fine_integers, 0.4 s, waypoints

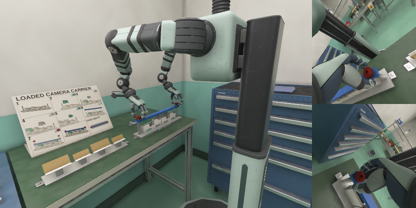R 399 -196 117, -1 0 -100, -97 -25 1, 43, tips 12 12 105, 20 67 105, 6 67 105, -8 34 55. L 402 157 117, -1 1 -100, 97 24 -1, 42, tips 13 -12 104, 20 -67 105, 6 -67 105, -8 -34 55. Base. Camera -203 680 391, 65 -72 -25, -75 -66 -4
39913,-19628,11666,24834,-19166,-107,4277,1217,1161,10461,2020,6698,10486,565,6697,10520,-821,3371,5507,40229,15716,11658,-19269,-24648,32,4244,1251,-1169,10440,1982,-6653,10524,563,-6692,10518,-808,-3361,5495,0,0,0

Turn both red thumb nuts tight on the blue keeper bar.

39903,-19475,11759,24799,-19192,-65,3141,1223,1818,10465,2020,6082,10549,564,6075,10520,-819,3378,5507,40231,15801,11633,-19311,-24644,48,3111,1256,-1777,10444,1982,-6014,10526,562,-6071,10518,-810,-3371,5416,-34,-18,8
